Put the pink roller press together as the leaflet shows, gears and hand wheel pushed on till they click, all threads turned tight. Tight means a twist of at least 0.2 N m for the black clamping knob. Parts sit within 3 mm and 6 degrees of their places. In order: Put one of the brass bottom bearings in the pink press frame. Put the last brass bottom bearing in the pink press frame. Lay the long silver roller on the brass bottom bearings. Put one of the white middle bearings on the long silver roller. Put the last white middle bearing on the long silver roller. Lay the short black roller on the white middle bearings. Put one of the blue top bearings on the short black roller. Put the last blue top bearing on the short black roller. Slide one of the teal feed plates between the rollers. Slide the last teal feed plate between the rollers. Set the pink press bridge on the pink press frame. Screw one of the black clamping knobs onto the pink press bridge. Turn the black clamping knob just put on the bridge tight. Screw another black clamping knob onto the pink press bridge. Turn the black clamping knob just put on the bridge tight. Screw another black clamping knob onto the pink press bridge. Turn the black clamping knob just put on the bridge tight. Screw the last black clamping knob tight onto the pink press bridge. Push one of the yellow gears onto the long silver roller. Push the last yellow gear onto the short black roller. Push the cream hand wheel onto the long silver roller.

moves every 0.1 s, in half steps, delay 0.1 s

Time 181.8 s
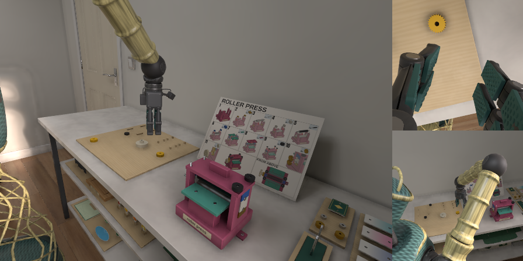C520 R463571445501600499530499405052e422437362

R422522601502472500500e501514578
R422522601502472500500e499514580
R422522601502472500500e497518584
R422522601500472500500e493522586
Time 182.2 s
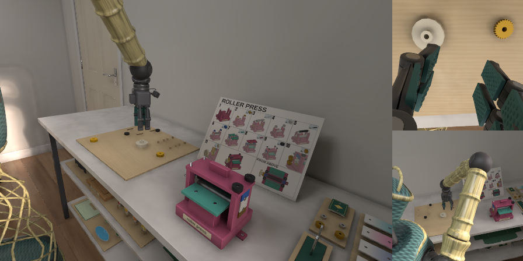C520 R445576467500600499550499414052e422439381

R424522601500472502500
R424522601502472502500
R424522597502472500500e485526585
R428522592502474500500e485530579
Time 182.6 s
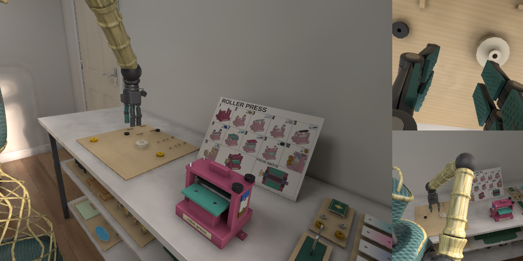C520 R428581490500600499568499427052e419445401

R443532575502480500500e490534567
R463540552502486500500e495534554
R480538527e500528534
R494530508
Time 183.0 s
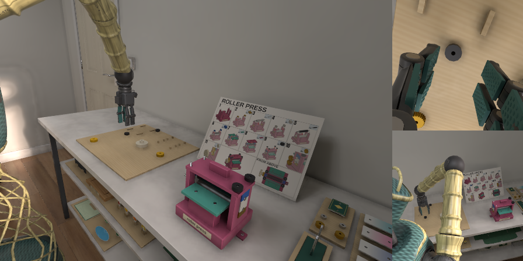C520 R415588507500600499579499438052e416452416

R498518500
hold
hold
hold
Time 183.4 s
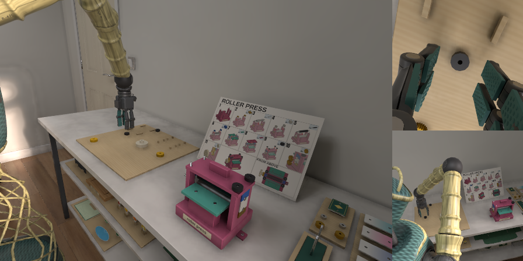C520 R414592508500600500579500439052e417455419

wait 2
R500500498
hold
R502500498
hold
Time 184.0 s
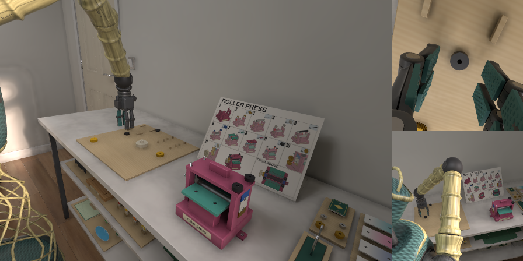C520 R414592508500600500579500439052e417454419

hold
R500510500500498500484
R500524500
R502536500
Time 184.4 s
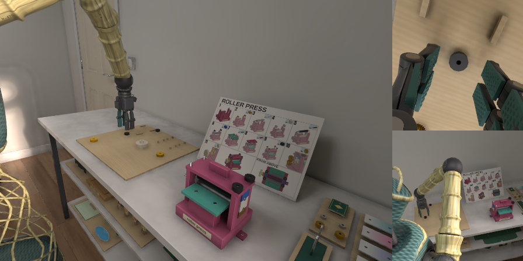C520 R415595508500600500580500440040e417456420

R502542500
R502536500e507524512
R500524502e505518508
R500510500
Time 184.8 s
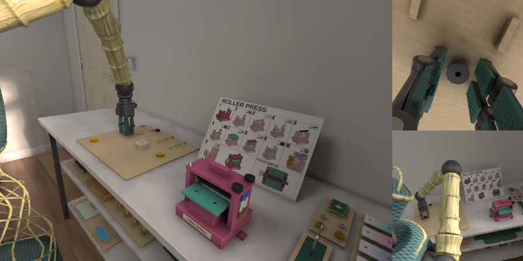C520 R415602508500600500580500440036e418460422

hold
R500500500
R500500500500500500473
hold
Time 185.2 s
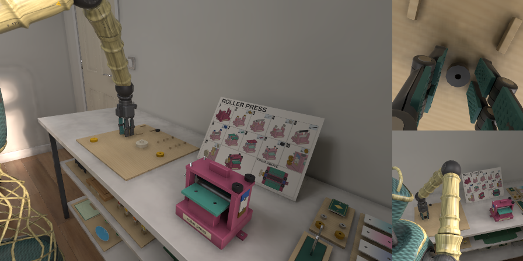C520 R415603508500600500580500439036e418461423

hold
hold
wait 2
R500486500
R502470496
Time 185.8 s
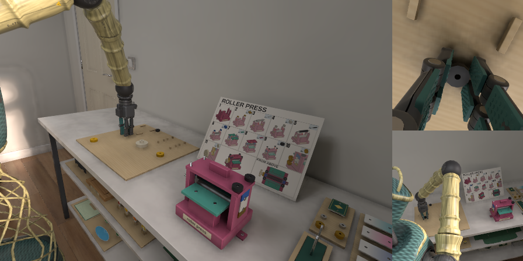C520 R415603508500600500580500440022e418461423

R513452485500494500500
R526440470500488500500e516470443
R546446443500478500500e531476418
R563458420500470500500e540484400
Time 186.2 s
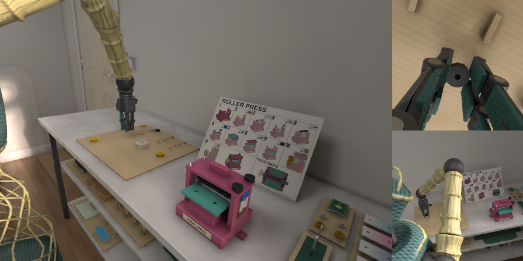C520 R418593504500600500582500443022e419455415

R574464410500466502500e543492388
R578464405498462500500e539496384
R578466403498462500500e533500382
R578464405498462500500e527502383
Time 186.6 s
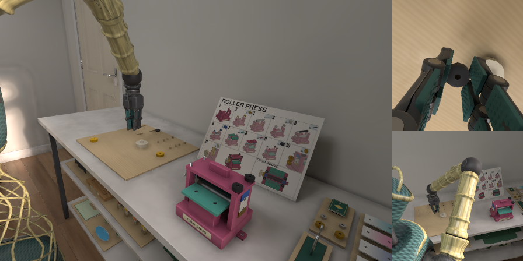C520 R436583482501600500595500470022e430452384

R578464405498462500500e521504383
R580464405500462500500e517508385
R578466405500462500500e511510388
R578466405498462500500e507512392
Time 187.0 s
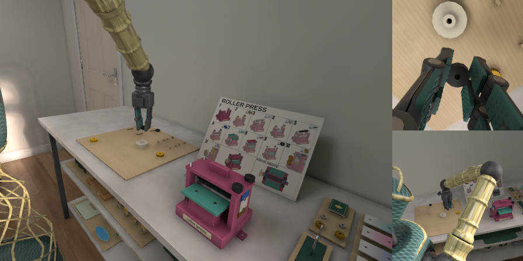C520 R451576464500600500600500495022e433454364

R578464405498462500500e502516396
R580464405498464500500e498518402
R578464405500464498500e494518405
R578464405500462498500e491520411
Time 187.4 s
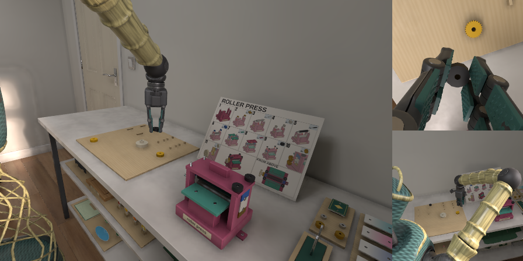C520 R469569442500600500597500524022e434457340

R578466405498462500500e489520419
R580468405498462500500e488522427
R580474405500460498500e490526431
R580480405500460498500e492530437
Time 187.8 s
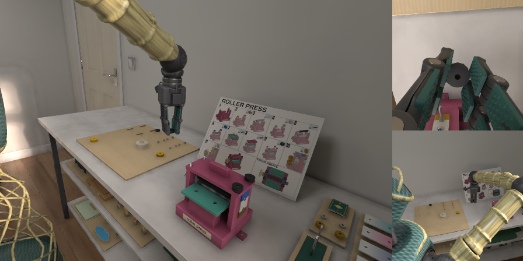C520 R486561420500600500586499551022e432462321

R580490405498462500500e493532447
R576498411498466500500e497532458
R561504428500472498500e498528468
R543506447500478498500e499520478
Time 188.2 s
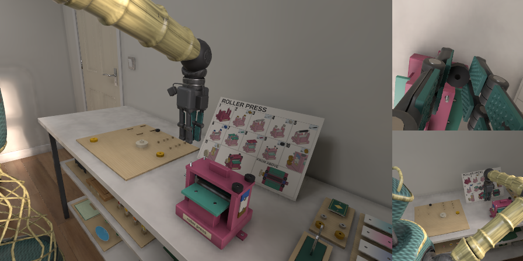C520 R504559399500600501568499573022e430470309

R524516469498486498500e503516490
R511522491
R502516500
R500502502500500500500
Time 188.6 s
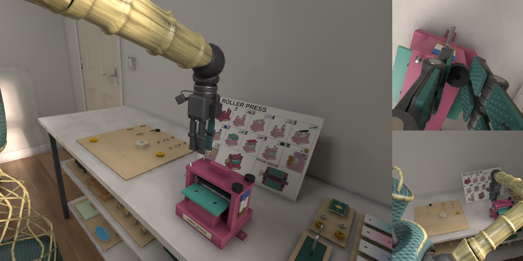C520 R511562391501600501559499581022e431474306

hold
R498498502
hold
hold
R498498502
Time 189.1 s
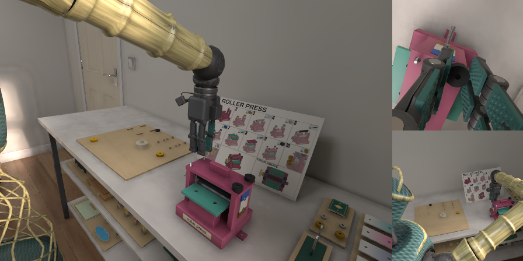C520 R511562391501600501559499581022e431474306

R498498504
hold
hold
hold
R506500498
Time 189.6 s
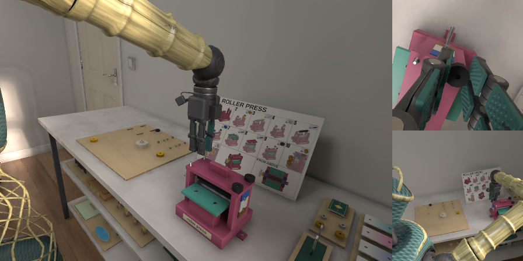C520 R510562391501600501559499581022e431474306

R512502497
R516504497
R516502497
R508504498
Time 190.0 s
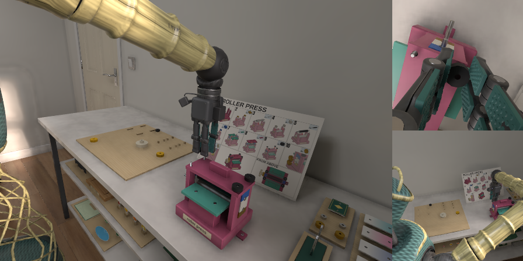C520 R513563390501600501559499581022e432474307

R500506500
R500508500
R500508502
R500510502
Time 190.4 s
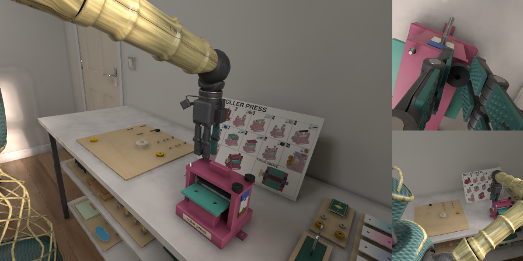C520 R514565390501600501559499581022e432475307

R498508502
R498508500
R500508500
hold
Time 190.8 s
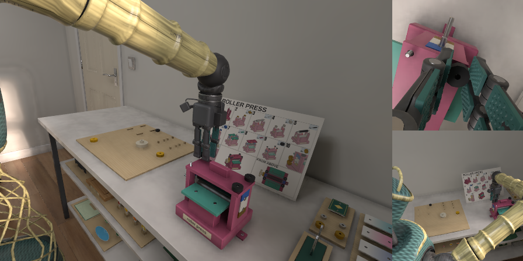C520 R514567390501600501559499581022e433476308

hold
R500500502500544500500e500496504
R500500500500588500500
R500500500500600500500e497478514
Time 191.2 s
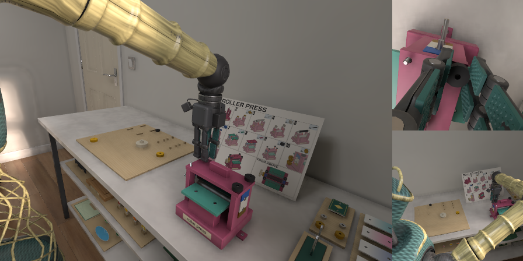C520 R514567390501600501576499565022e432475308

R500500500500602500500
R500500500500604500500e497474518
R500500500500602500500
R500498500500602500500e497474520
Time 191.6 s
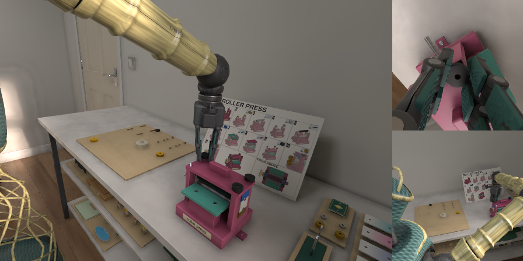C520 R514567390501600500600499492022e432470312

R500498500500602500510
R500498500500576500507e497480516
R500498500500534500500
hold
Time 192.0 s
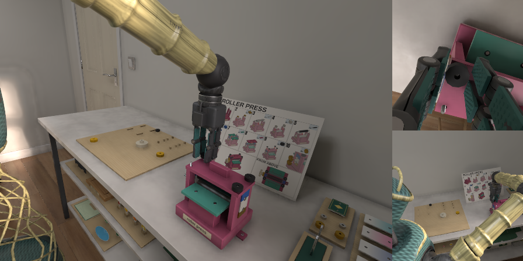C520 R514567390501600500576500435029e431464316

hold
R502500500
R504502496
R514504507
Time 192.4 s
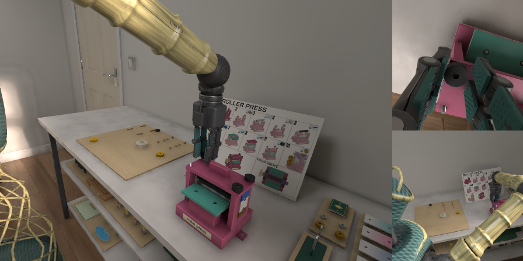C520 R514567390501600500575500434029e431464316

R525502524
R524500532
R507500522
R482500501
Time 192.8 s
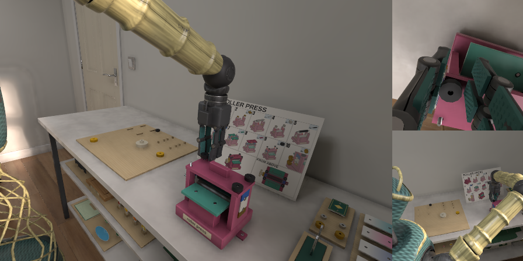C520 R518568394500600500575500434029e433465320

R469496478e484492469
R464496466e479492457
R460498463e477492454
R474498468e484496467
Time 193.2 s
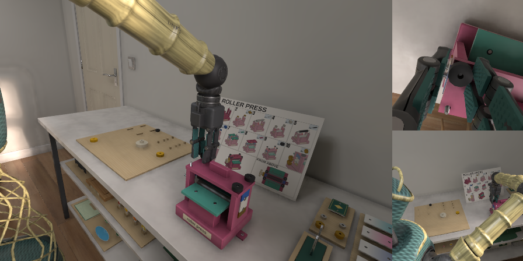C520 R512568389501600500575499434030e430464315

R495498480e495502484
R516498501e509508509
R529502524e518510531
R538502536e523510546
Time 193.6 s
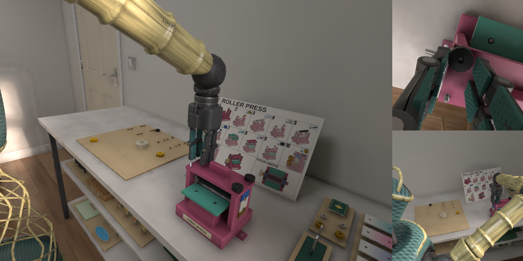C520 R513567388500600501576500435030e430464314

R540500539e525512548
R524500534
R505500520
R484500501
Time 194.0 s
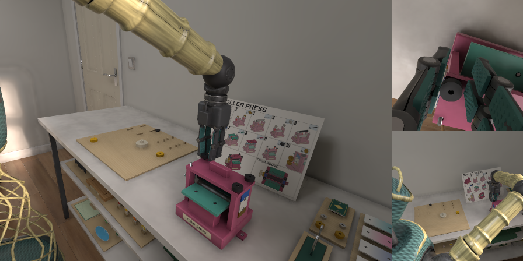C520 R518568394500600500575500434029e433466321

R469498480
R464496466
R460496463e477492454
R476498468e484498465
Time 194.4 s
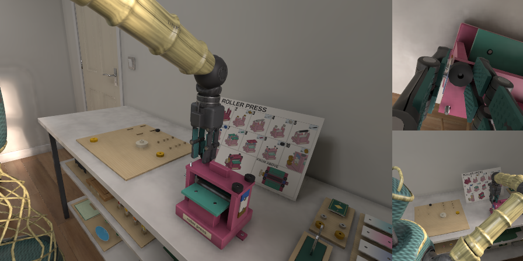C520 R512568389501600500575499434030e430463316

R495498480e495504484
R516498501e508508506
R529500524e518510529
R536500536e523510544
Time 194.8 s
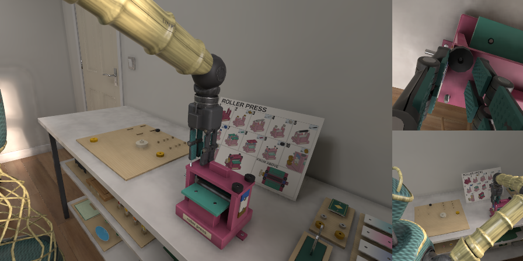C520 R513567388500600501576500435030e430464314

R540500539e523510548
R524500532e516504537
R505500520e505498516
R484500501e494492494
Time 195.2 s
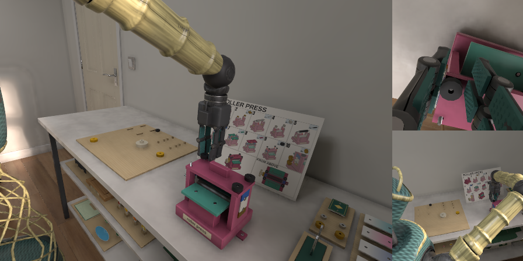C520 R518567394500600500575500434029e433466320

R471498480e484490471
R464498468e479490459
R460498463e477490454
R474498468e484496465
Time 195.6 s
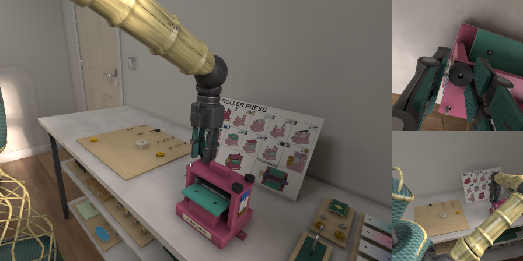C520 R512568389501600500575499434030e430464315

R493498480e495502484
R516498499e507506508
R529500524e518510531
R538500536e523512544
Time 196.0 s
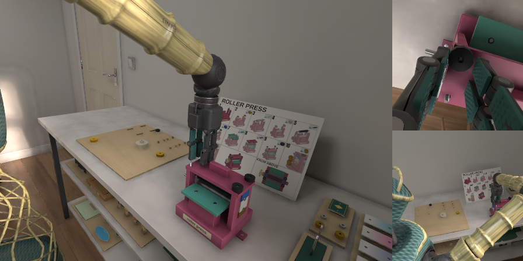C520 R512567387500600501576500435031e429464312

R540500539e525512548
R524500532e516506535
R505500520e505498516
R484500503e494492494
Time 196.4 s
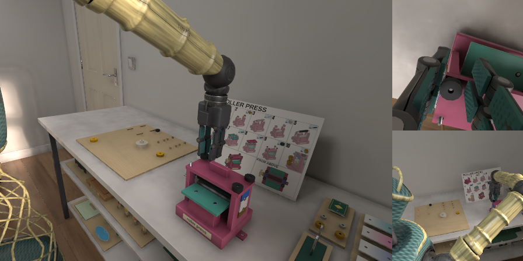C520 R518568394500600500575500434029e433466320

R469498480e484488471
R462498466e479488459
R460496461e477490454
R476496468e484496467
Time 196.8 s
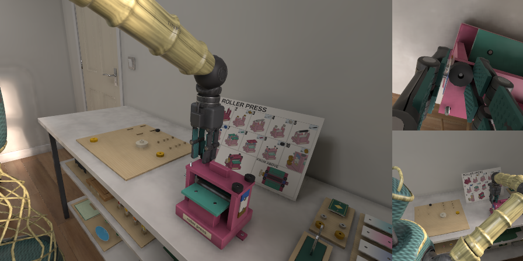C520 R512568389501600500575499434030e430464315

R495496480e493502484
R516498501e507506508
R529500524e518510529
R536500536
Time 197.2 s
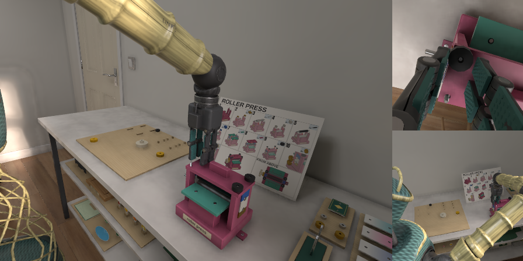C520 R512567387500600501576500434030e429464312

R540502539
R524502532
R505500520
R484500501
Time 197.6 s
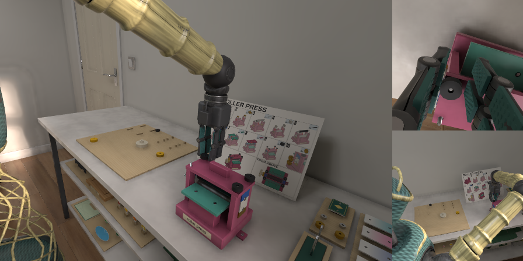C520 R518568394500600500575500434029e433465321

R469498480
R462498466e479490457
R460498461e477494452
R476498468e484498465
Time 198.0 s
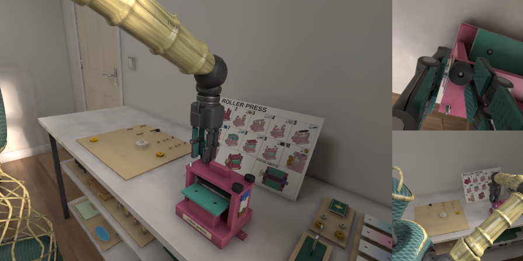C520 R511568388501600500575499434030e429463313

R495498480e495504484
R516498501e508508506
R529502524
R538502536
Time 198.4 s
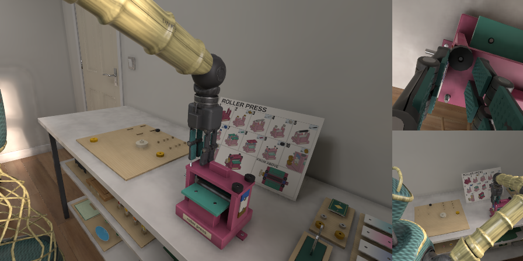C520 R512567387500600501576500435031e429464312

R540500539
R524500534
R505500520
R488500499
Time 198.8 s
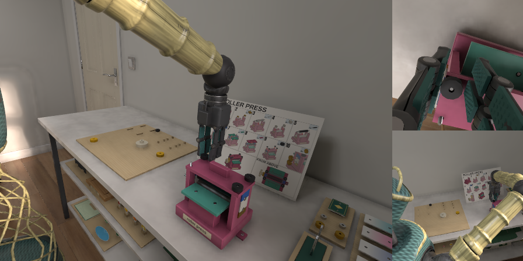C520 R518567394500600500575500434029e433465321

R478498475e486494467
R478498471e486496467
Re493498484
hold
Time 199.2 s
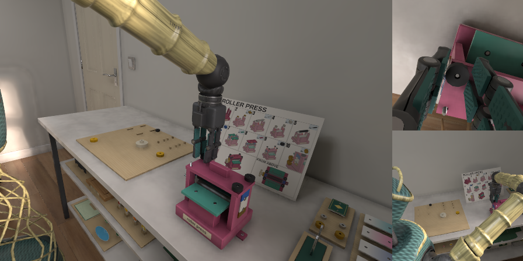C520 R514567390501600501575500434029e431464316

R500500504498500500485
hold
R498498500
hold
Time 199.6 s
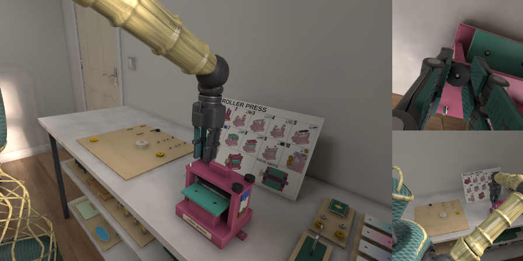C520 R514568390501600500575499434022e431464316

hold
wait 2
R500498500500506500500
R500498500500542500500
R500498500500582500500e495478520
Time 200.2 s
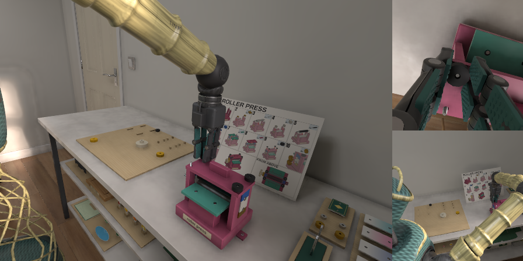C520 R514568390501600500574499433022e431464316

R500498500500598500500
R500498500500602500500e494468532
R500498500498602500500
R500498500498596500500e494470536
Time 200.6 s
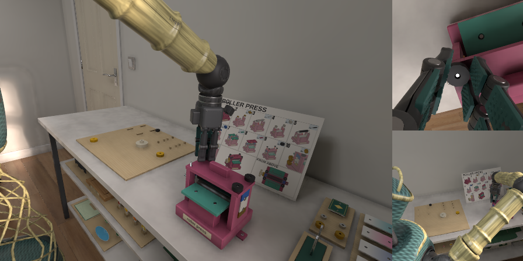C520 R514568390500600501506500400023e429456324

R500498500500562500500
R500498500500524500500
hold
hold
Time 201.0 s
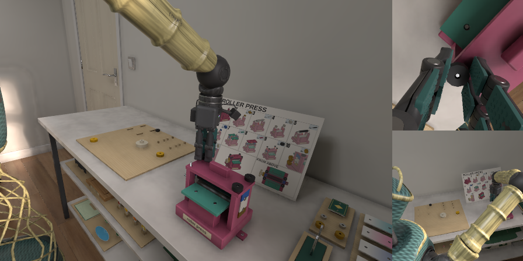C520 R514568390500600500472500404023e429454326

R500498500500504500512
R500496500
hold
hold
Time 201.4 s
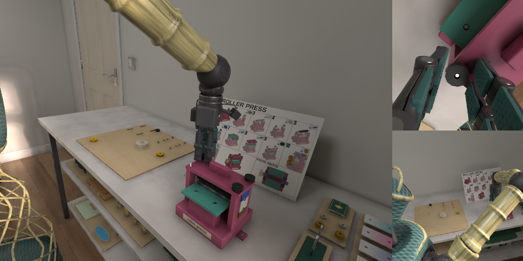C520 R514567390500600501471501404036e429454326

hold
hold
hold
R498486502
R496472506500498500517
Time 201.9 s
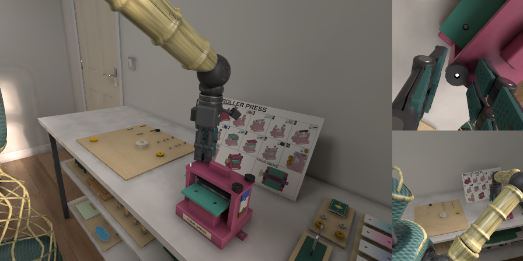C520 R514567390500600500470500405035e429454326

R489462523500494500500
R479460545498488500500
R467474576498482500500e498482532
R456492599500476500500e505490544
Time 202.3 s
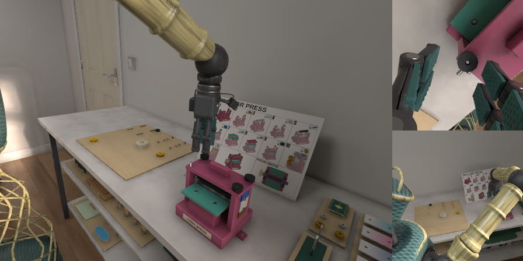C520 R512560395500600500475500403052e427450328

R449506611500472500500e509492557
R447510617500470500500e510496563
R447512619500470500500e512502567
R447516617502472500500e512506569
